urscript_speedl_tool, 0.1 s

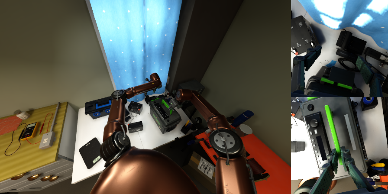R 228 731 520, -12 96 24, 89 0 45, 10. L 48 783 775, -13 97 23, 86 0 51, 102. Camera 1010, 0 74 68, 100 0 0

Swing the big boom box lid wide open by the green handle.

speedl(in_tool([-0.033, 0.003, -0.058, 0.04, 0.41, 0.02]), a=5) # right
rq_move(255) # right
speedl(in_tool([0.004, -0.236, -0.001, 0.14, 0.00, -0.52]), a=5) # left
rq_move(67) # left
